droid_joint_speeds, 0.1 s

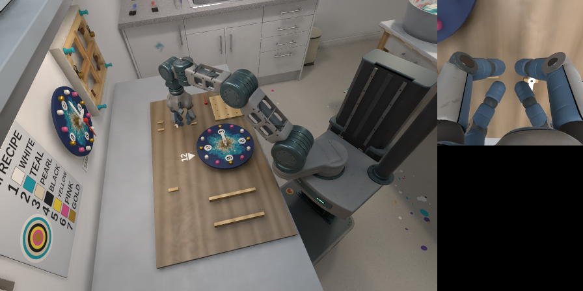R joints 21 47 43 57 2 80 -2, 392 -518 90, -1 1 -100, 37 -93 -1, 25, tips 0 -22 157, 22 0 158, 0 22 157, -23 0 157. Torso joints 542. Base. Camera 678 224 839, -33 -54 -77, -81 58 -6

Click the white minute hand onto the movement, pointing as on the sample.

[0.82, -1.04, 0.63, -1.09, 0.13, 0.46, 0.12, 0.84, 0.000, 0.000, 0.000, 0.000, 0.000, 0.000, 0.000, 0.000, 0.000, 0.000, 0.000, 0.000, 0.001, 0.000, 0.000, 0.00]
